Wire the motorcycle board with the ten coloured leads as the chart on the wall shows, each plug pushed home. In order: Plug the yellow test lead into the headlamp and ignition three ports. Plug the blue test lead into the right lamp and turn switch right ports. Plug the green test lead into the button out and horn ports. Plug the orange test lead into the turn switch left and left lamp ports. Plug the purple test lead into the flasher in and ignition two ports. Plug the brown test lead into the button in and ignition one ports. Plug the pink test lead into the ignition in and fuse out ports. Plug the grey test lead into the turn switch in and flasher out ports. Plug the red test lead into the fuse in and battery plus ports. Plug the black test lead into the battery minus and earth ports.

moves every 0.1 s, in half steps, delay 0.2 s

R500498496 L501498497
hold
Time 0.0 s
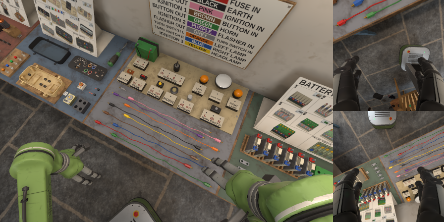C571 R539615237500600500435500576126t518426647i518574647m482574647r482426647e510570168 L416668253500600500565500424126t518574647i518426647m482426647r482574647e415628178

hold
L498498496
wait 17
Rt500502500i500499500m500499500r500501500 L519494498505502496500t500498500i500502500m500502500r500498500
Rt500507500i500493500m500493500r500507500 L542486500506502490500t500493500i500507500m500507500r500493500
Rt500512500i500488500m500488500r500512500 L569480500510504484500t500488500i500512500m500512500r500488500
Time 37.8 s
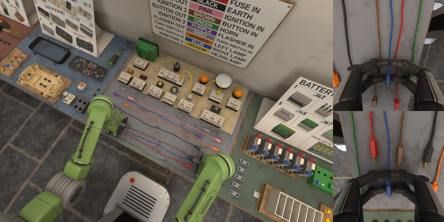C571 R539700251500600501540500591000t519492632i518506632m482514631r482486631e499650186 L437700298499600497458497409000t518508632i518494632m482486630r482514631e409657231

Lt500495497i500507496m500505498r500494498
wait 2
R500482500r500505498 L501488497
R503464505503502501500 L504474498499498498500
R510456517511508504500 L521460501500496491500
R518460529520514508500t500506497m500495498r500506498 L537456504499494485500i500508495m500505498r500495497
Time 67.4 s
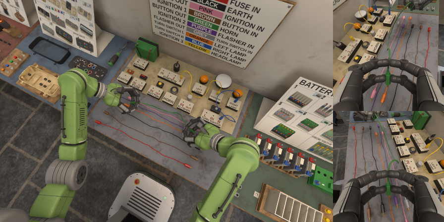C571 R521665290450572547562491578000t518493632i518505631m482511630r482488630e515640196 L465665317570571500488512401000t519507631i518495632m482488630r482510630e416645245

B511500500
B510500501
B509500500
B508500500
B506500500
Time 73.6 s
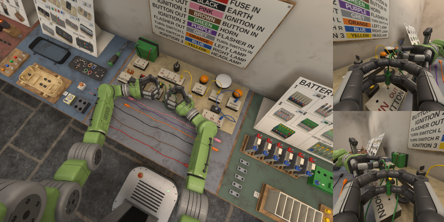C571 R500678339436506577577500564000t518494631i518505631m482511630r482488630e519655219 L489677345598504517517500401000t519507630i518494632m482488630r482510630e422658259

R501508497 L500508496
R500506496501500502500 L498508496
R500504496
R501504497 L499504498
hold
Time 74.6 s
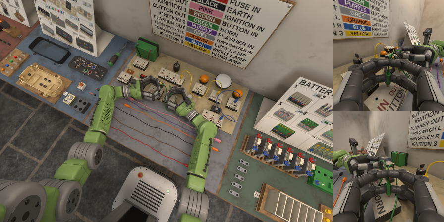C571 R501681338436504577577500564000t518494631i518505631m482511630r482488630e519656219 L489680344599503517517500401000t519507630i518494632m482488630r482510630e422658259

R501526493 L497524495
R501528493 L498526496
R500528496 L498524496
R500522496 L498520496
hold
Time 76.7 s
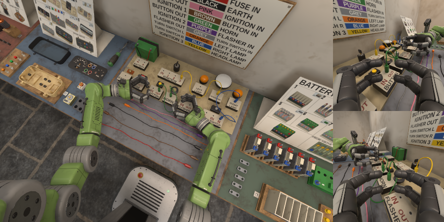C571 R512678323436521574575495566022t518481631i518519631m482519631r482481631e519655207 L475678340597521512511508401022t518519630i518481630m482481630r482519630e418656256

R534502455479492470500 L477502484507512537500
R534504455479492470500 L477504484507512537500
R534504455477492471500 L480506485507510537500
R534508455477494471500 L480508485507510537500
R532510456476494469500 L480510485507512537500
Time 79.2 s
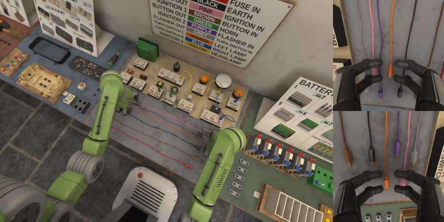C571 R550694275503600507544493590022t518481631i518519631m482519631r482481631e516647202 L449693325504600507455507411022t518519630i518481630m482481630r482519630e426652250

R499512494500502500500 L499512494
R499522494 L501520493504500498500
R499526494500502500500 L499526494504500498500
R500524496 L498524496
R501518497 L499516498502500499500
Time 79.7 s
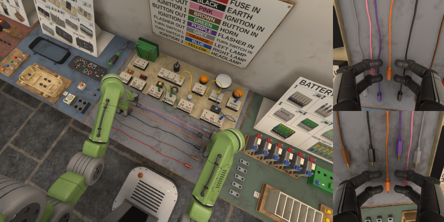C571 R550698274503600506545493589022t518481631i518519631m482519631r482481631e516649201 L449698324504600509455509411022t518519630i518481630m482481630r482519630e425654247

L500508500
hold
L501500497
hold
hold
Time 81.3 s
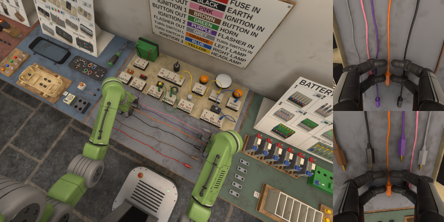C571 R550700274503600507545493589003t518489631i518508631m482514631r482487631e516649201 L449700324504599510456511411003t518511630i518491630m482487630r482513631e425655247

Rt500504500i500495500 Lt500496500i500505500
Rt500505499i500494499 Lt500496500i500505500
Rt500505499i500498499 Lt500495500i500506500
Rt500504497i500492495m500494498r500506497 Lt500497497i500506496m500504499r500496498
Rt500510492i500482488m500485492r500516491 Lt500496496i500508495m500506498r500494497
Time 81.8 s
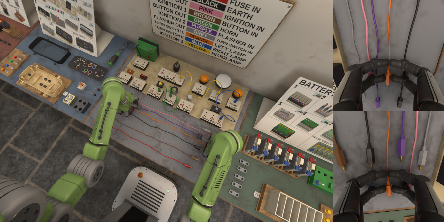C571 R550700274503600507545493589000t518492632i518506633m482514630r482486631e516649201 L449700324504599510456511411000t518508632i518494632m482487630r482513631e425655247

Rt500515488i500475480m500478486r500523485 Lt500495496r500493498
Rt500513490i500479484m500483489r500518488 Lr500494498
Rt500511492i500482487m500485492r500515492 L499500498
Rt500512491i500481486m500485491r500516491 Lt500494496i500509495m500506497r500493497
Ri500480486m500484491 Li500509494m500507496
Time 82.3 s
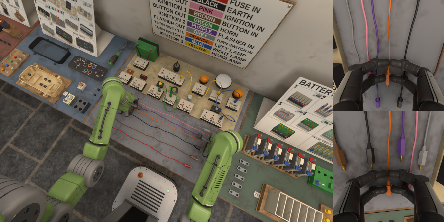C571 R550700274503600507545493589000t518492632i518505632m482512630r482489629e516649201 L449700324504599509456510411000t518508632i518495632m482488630r482511630e425655247

Rt500513491i500480485m500483490r500517490 Lt500493495i500510493m500508496r500492496
R500492500t500513490i500479484m500482489r500518489 L500490500t500492495i500511493m500509496r500491496
R498474501501502502500t500514490i500478484 L503474501501500497500i500512492m500509495r500490495
R501458506506504504500t500514489i500477483m500481488r500519488 L512458503501496493500t500491494m500510495r500490495e503492512
R501456515515510508500t500515489i500477482m500480487r500520487 L530450508501492484500i500513491m500511494r500489494
R503464525521514512500t500515488i500476481r500521486 L545450512500488478500t500490493i500514490m500512493
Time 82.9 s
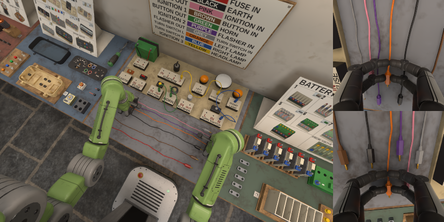C571 R550696275502600508546492588000t518492632i518505632m482512630r482489630e516648201 L451695325506599510457512411000t518508632i518495632m482488630r482511630e425654247

R504470531527518514500t500516488m500479486 L556454515500486471500i500515490m500513493r500488493
R503476534529520515500t500516487i500475480m500478485r500522485 L561462515501484469500m500513492r500487492
R502480532529520515500t500517487i500474479 L561464517501484466500t500489493i500516489m500514492
R501480530529518515500m500477484r500523484 L561462517501484466500t500488492i500517488m500515491r500486491
R501480530530518517500t500518486i500473477m500476483r500524483 L561460517501484466500r500485491
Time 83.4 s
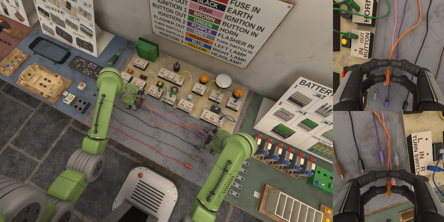C571 R551688283493595531561480577000t518493631i518505632m482512630r482489630e517648200 L466684329529595512472521406000t518508632i518495631m482488630r482511630e427651252

R501480530530520517500 L561462515502484468500t500488491i500519487m500516490r500484490
R501480530529520515500 L561464515502482468500t500487490i500519486m500517489
R500480529529520515500 L561464517501482466500i500520485m500518488r500483489
R498478528529520515500 L561464517501484466500t500486490m500519488r500482489
R497480526529520515500 L561464517504484467500t500486489i500521484m500519487r500481488
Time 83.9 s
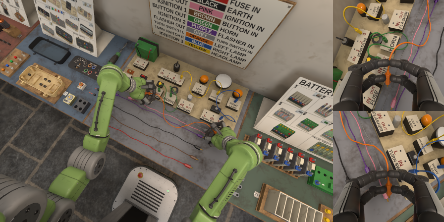C571 R551682293488581558578472556000t518493631i518505632m482512630r482489630e516650196 L484673335555581520496527404000t518507632i518495631m482488630r482511630e428651253

R498480528529518515500 L561466517504484467500t500485489i500522483m500520487r500481487
R497480526531518514500 L562472514502484468500t500485488m500521486r500480486
R496480524532520516500 L561480515502482468500t500484488i500523482m500521485r500479486
R495482522530520517500 L561490515501482466500t500484487i500524481m500522484r500479485
R496482524529520515500 L562494514503484465500t500483487m500523484r500478485
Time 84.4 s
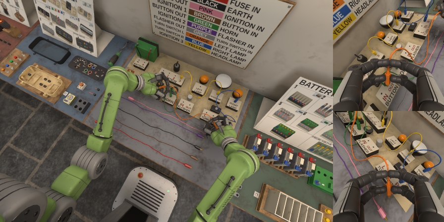C571 R550677301489563577589471536000t518493631i518505632m482511630r482489630e513654191 L500666339570565530516526405000t518507632i518495631m482488630r482510630e429653253

R493484523529520515500 L563498516504484467500i500525479m500523483r500477484
R492484521529520515500 L561502517504482467500t500482486m500524483
R494486520529520515500 L562508514502482468500i500526478m500525482r500476483
R492488520531518514500 L562510514502482468500
R492492520531518514500 L562510514504482467500
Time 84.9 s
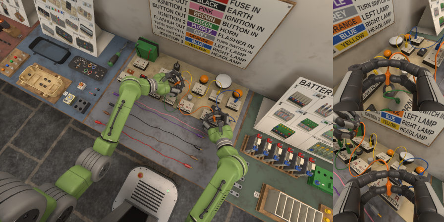C571 R549672308498538592597479511000t518493631i518505632m482511630r482489630e509657186 L518666345581540543539519410000t518507632i518495631m482488631r482510630e432657251

R492492520529520515500 L562512514504482467500
R492492520530520517500 L563512516502482468500
R489494519530520517500 L563510516502484468500
R491500518529518515500 L560516514503484470500
R492510515526516512500 L554528510502486472500
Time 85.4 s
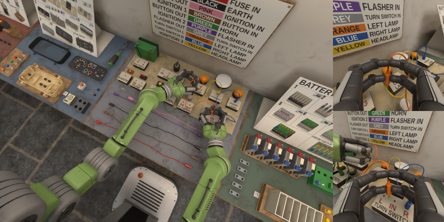C571 R548670313510516598599492492000t518493631i518505632m482511630r482489630e507660183 L534667350582518554554508416000t518507632i518495631m482488631r482510630e437659253

R494522510518514509500 L537538507502488481500
R495534504509508505500 L517542503502492490500
R496532502 L504536500
R498520501502500499500 L502520499
R499506503 L502506499
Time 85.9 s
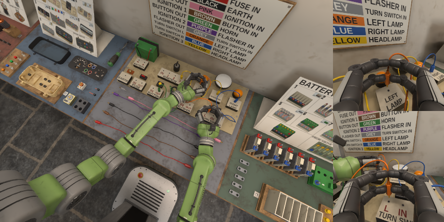C571 R547676316518504598598500482000t518493631i518505632m482511630r482489630e507667183 L542676352579505561561500421000t518507632i518495631m482487631r482510630e443663255

L502502499
R498500501 L500502500
hold
hold
hold
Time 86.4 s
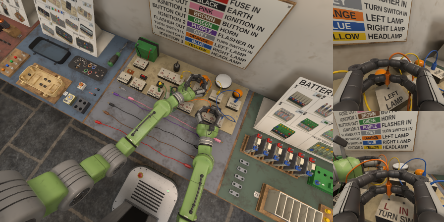C571 R547677317518504598598500482000t518493631i518505632m482511630r482489630e508668183 L543677352579505561561500421000t518507632i518495631m482487631r482510630e443663256

hold
hold
hold
L496498497
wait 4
R499502498 L503498496
R497502499 L504498494
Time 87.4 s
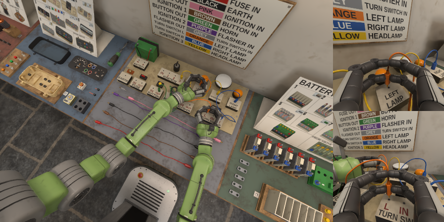C571 R547677317518504598598500482000t518493631i518505632m482511630r482489630e508668183 L542677352579506561561500421000t518507632i518495631m482487631r482510630e443663256

R497502499 L502500495
R497502499
R499506498 L499502498
R499508498 L497506499
R499508498 L497508499
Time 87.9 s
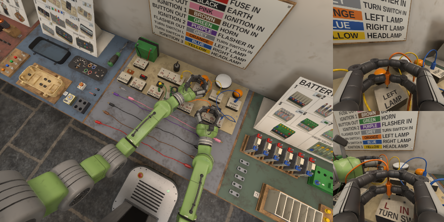C571 R547678317518504598598500482000t518493631i518505632m482511630r482489630e508668183 L543678352579506561561500421000t518507632i518495631m482487631r482510630e443663256

R498508496 L497506499
L496506497
hold
hold
hold
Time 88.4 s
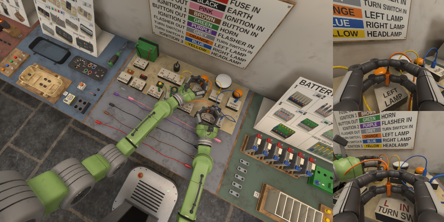C571 R547680317518503598598500482000t518493631i518505632m482511630r482489630e508669183 L543679352579505561561501421000t518507632i518495631m482488631r482510630e443664256

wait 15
Lt500482485
hold
hold
hold
hold
hold
hold
hold
R498508496 L496508497
R497514495 L494514496
R499520494 L493520495
R499524494 L493526495
R497524495498500501500 L496528495r500476482
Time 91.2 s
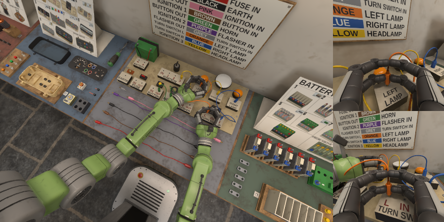C571 R547681316518503598598500482000t518493631i518505632m482511630r482489630e508670183 L543680352579505561561500421000t518507632i518495631m482488631r482510630e443664256

R497528495 L496530495
R498528496 L496530495
L496528495
R498520496 Lm500526480
hold
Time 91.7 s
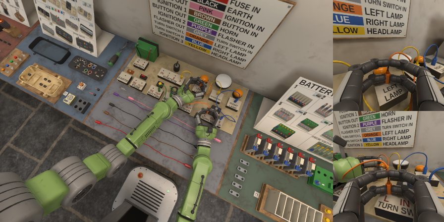C571 R547683316518502598598500482000t518493631i518505632m482511630r482489630e508671184 L543682351579504561561501421000t518507632i518495631m482487631r482510630e444664256

hold
R498510496498500501500i500473477 L496512497498500501500t500482486i500526479m500525481
R499502498500500500500t500511491i500481485m500482488r500518488 L499502498500500500500t500489490i500518485m500519486r500483488
R499500498t500498497i500499494m500496496r500504496 L499500498t500501496i500500495m500505495r500497496
Rt500489500i500512498m500506500r500493500 Lt500511500i500487499m500495499r500508500
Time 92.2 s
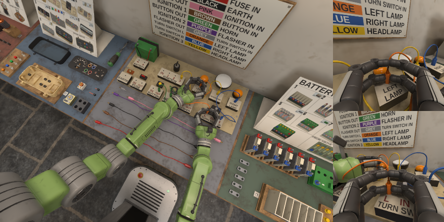C571 R547683316518502598598500482000t518493631i518506632m482511630r482489630e508671183 L543682351579504561561501421000t518507632i518495631m482487631r482510630e444664256

Rt500488500i500514498m500508500r500491500 Lt500513500i500485500m500493499r500510501
R497498495t500489501i500515501m500509501r500491501 L495498494t500512501i500485502m500492500r500511502
R495486480t500496500i500507501m500505501r500495501 L484486485t500505500i500493501m500495501r500505501
R491478462i500502501m500501500r500499500 L469476477t500500499i500498500m500499500
R487474449496496497500 L454460469501502502500t500499500i500501500r500499500
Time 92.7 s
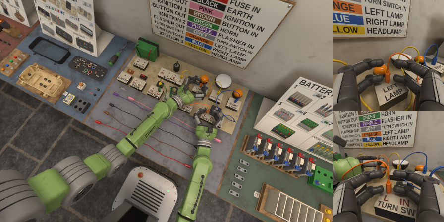C571 R547682315518502598598500482024t518480630i518520630m482520631r482480630e507671182 L542682351579504561561501421024t518520631i518480631m482480630r482520631e442665254

R486474447490492494500 L445446469501506506500t500499500m500501500
R488486461480486490500 L439448478499510516500
R490496480474482488500e494486496 L434458492498512523500e468482484
R496504491472480487500 L431470500499516529500
R497506493471480485500 L432478502498518532500
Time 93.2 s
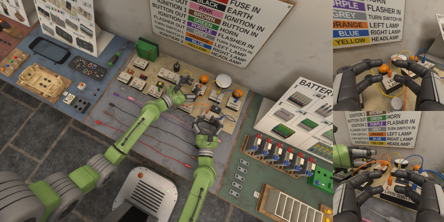C571 R543678304510514599599492491023t518481630i518519631m482519630r482481630e503666174 L527671344582513557556507418022t518519631i518481631m482481630r482519631e432665246

R495508489469480486500 L429478501498518532500
R491506486471480485500 L428478497498518532500
R491506486471480485500 L427482495498518532500
R491506486471480485500 L428488497499518534500
R492508488469480486500 L430494498499518534500
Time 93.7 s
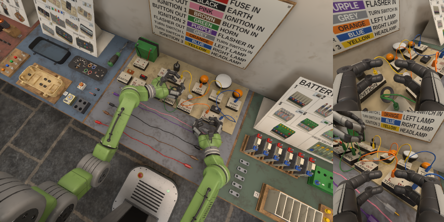C571 R541681302495541591596478515023t518481630i518519631m482519630r482481630e504664178 L507666344581539543538520410022t518519631i518481631m482481630r482519631e428661247

R493510490470480488500 L430500498498518532500
R493508490472480487500 L430506498498518532500
R493506490471480485500 L430510498499520534500
R490506489469480486500 L432516497497520535500
R490506489469480486500 L432522497496520533500
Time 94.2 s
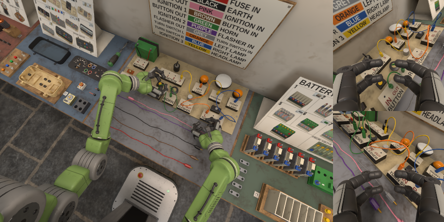C571 R539684299487562577590474535023t518481630i518519631m482519630r482481630e509662185 L490668343573560532519526405022t518519631i518481631m482481630r482519631e426657253

R491508491471480485500 L432526497498520532500
R493508490471480485500 L432530497498518532500
R491508491472480487500 L432530497499518534500
R490508489470482488500 L432530497499518534500
R490508489469480486500 L432528497499520534500
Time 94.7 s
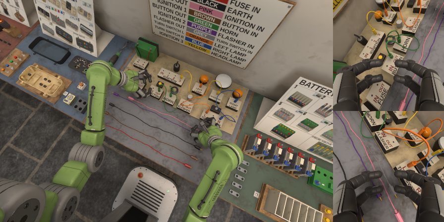C571 R537687296485583554577476559023t518481630i518519631m482519630r482481630e513659195 L470676342554582519494526404022t518519631i518481631m482481630r482519631e425653259

R491508491471480485500 L433530494496520533500
R491508491471480485500 L434530496496518533500
R490510489471480485500 L432530497499516534500
R490510489471480485500 L431530495499518534500
R490512489469480486500 L433530494498518532500
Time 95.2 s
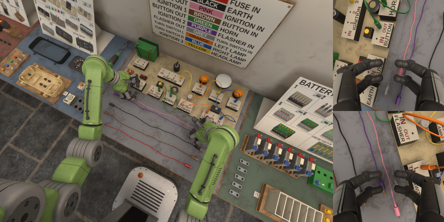C571 R535690293489595530563483576023t518481630i518519631m482519630r482481630e516654205 L453684342533594511474520406022t518519631i518481631m482481630r482519631e424651262

R491510491470482488500 L434530496498516532500
R491510491472482487500 L436530495499516531500
R492508493477484489500 L449524496500514527500
R494504492485488492500 L463516496499510521500
R497502495491494495500 L480506496
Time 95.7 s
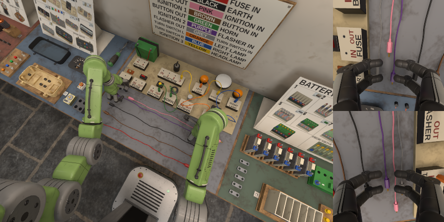C571 R533693290498600504549497587023t518481630i518519631m482519630r482481630e516649215 L436692341508599506456509410022t518519631i518481631m482481630r482519631e423652263

L494502496
hold
Re498490496
hold
hold
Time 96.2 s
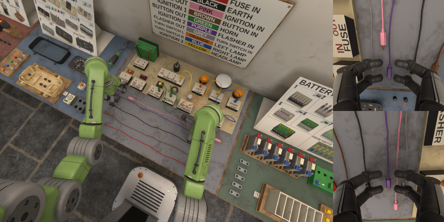C571 R533694290500600500546500589023t518481630i518519631m482519630r482481630e516648216 L433694341504600506454507411022t518519631i518481631m482481630r482519631e423653263

hold
hold
L501498497
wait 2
R500506496 L501504497
R500512496 L501512497501500502500
R500520496 L501520497
R501524497 L501524497
R501524497500498500500 L500522496502498499500
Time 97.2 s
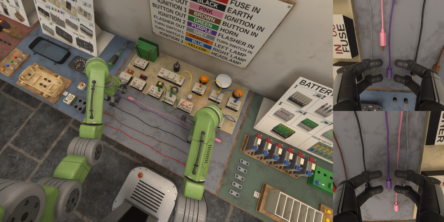C571 R533696290500600500546500589023t518481630i518519631m482519630r482481630e515649216 L433696341503600506454507411022t518519631i518481631m482481630r482519631e423654263

R501516497 L501516497
R501508497 L501508497
hold
hold
hold
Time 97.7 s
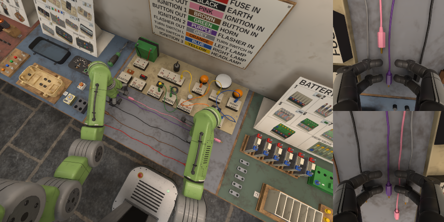C571 R533700289500600500545500589023t518481630i518519631m482519630r482481630e515650215 L433700341503600507455508411022t518519631i518481631m482481630r482519631e423655261

R499500498i500499500
hold
Lm500499501
Rt500503500i500497500m500498500r500502500 Lt500498500i500503500m500502501r500497500
Rt500505500i500495500m500495500r500505500 Lt500495500i500505500m500504501r500495500
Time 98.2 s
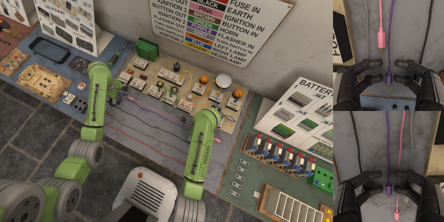C571 R533700289500600500545500589022t518481630i518519630m482519630r482481630e515650215 L433700341503600507455508411022t518519631i518481631m482481630r482519631e423655261

Li500505500m500505500r500495500
Rt500504500i500495500m500495500r500505500 Lt500496500i500505500m500505500r500495500
Rt500503500i500495500m500495500r500505500 Lt500497500i500505500m500505500r500495500
Rt500503500i500495500m500495500r500505500 Lt500497500i500505500m500505500r500495500
Rt500503500i500495500m500495500r500505500 Lt500497500i500505500m500504500r500495500
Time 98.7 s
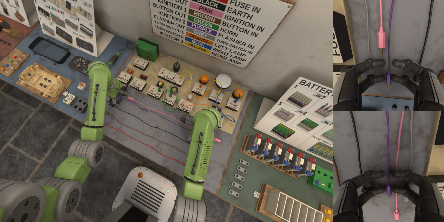C571 R533700289500600500545500589009t518487630i518513630m482513631r482487631e515650215 L433699341503600507455508411009t518513631i518488631m482488630r482512631e423655261

Rt500503500i500495500m500501500r500499500 Lt500496500i500505500m500499500r500500499
Rt500504500i500495500 Lt500496500i500505500r500500499
Rt500504500i500495500m500501499 Lt500496500i500504500
Rt500504500i500495500 Lt500496500i500505500
Rt500504500i500495500 Lt500496500i500506500
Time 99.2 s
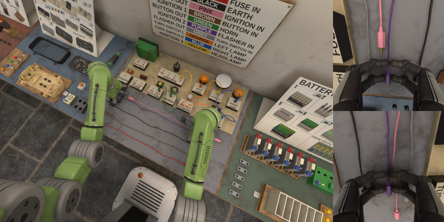C571 R533700289500600500545500589000t518492631i518507631m482513630r482486631e515650215 L433699341503600507455508411000t518508631i518494631m482487630r482512631e423655261

Rt500505500i500497500 Lt500495499
Rt500501499i500498499r500501500 Lt500499498i500502498
Rt500507494i500488492m500490495r500511494 Lt500495496i500508494m500506498r500494497
Rt500513489i500479484m500480488r500520488
Rt500515488i500477482m500479486r500521486
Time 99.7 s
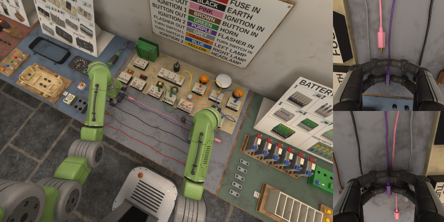C571 R533700289500600500545500589000t518493632i518506632m482513630r482488630e515650215 L433699341503600507455508411000t518508632i518495632m482488630r482512630e423655261

Rt500514489i500479484m500481488r500519488 Lt500494496i500509494m500506497r500493497
Ri500478484 Lt500493496i500510494m500507497
Rt500515489i500478483m500480487r500520487 Lt500493495i500511493m500508496r500492496
Rt500515488i500477482r500521486 Lt500492495r500491496
Rt500516488m500479486 Li500512492m500509495r500490495
Rt500516487i500476481m500478485r500522485 Lt500491494i500513491m500510494
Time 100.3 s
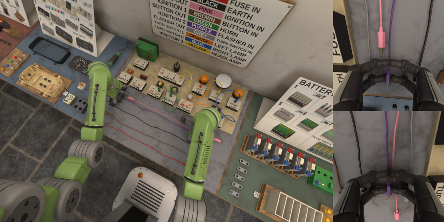C571 R533700289500600500545500589000t518493631i518505631m482511629r482489629e515650215 L433699341503600507455508411000t518507632i518495632m482488630r482511630e423655261

R502502499t500517487m500477485r500523485 Li500514491m500511494r500489494
Rt500517486i500475480m500477484r500523484 Lt500490493i500515490m500512493r500488493
Ri500475479r500524484 Lm500513493r500487493
Rr500524483 Lt500489492i500516489m500513492r500487492
Li500517488m500514492r500486492
Lt500488492i500518488m500515491r500485491
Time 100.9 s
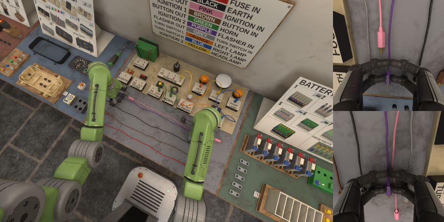C571 R533700290500600500545500589000t518493631i518505631m482511629r482488630e515650215 L433699341503600507455508411000t518507632i518495632m482488630r482511630e423655261

R500492500 L502494499t500488491i500518487m500516490r500484491
R500476500503502501500 L502478499t500487491i500519486r500484490
R498460505507504505500m500476483 L512460503497498495500t500487490i500520485m500517489r500483489
R496456511514506511500 L526448508498494486500t500486490m500518488
R493460517521510516500 L539448512498492477500t500486489i500521484m500519488r500482488
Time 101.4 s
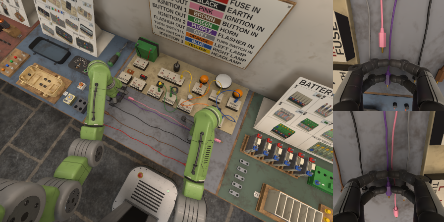C571 R533695291497600503547498588000t518493631i518505631m482511630r482488630e516649215 L435694341506600506456508410000t518507632i518495632m482488631r482510630e423654263

R491470522525514519500 L550456516495490471500t500485489i500522483m500520487r500481488
R492476524526514521500 L555462518493488468500t500485488r500481487
R492478526526514523500 L555464518495488467500t500484488i500523482m500521486r500480487
R492478526526514523500 L553464519497488466500t500484487i500524481m500522485r500479486
R491478527526514523500 L555468518497488466500t500483487i500524480m500522484r500479485e498494519
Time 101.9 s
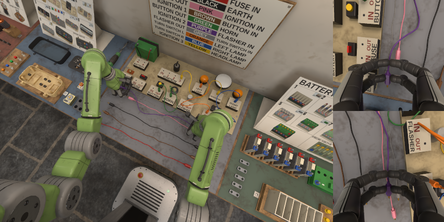C571 R530688297483596524557490581000t518493631i518505631m482511630r482488630e517649212 L448684346528596504467514407000t518507632i518495632m482488631r482510630e423647269

R490478525528514522500e503510492 L556470520495488467500i500525479m500523483r500478484e499500521
R490480525528514522500 L557478517495488467500t500482486i500526479m500524483r500477484e499500516
R490478525528514522500e500506487 L555480518497488466500t500482485i500526478m500525482r500477483e499502512
R490480525527514520500 L555486518497488466500i500527477r500476483
R490478525527514520500 L555486518497488466500m500525481
